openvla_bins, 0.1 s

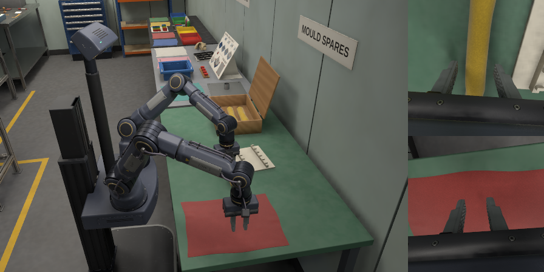R 121 311 1152, 1 86 51, -99 9 -12, 31. L 103 145 1559, 2 86 50, 96 -15 22, 54. Base. Camera 948, -2 -86 -51

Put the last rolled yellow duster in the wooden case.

128 128 128 128 128 128 72 128 130 129 128 128 128 124 128 128 128
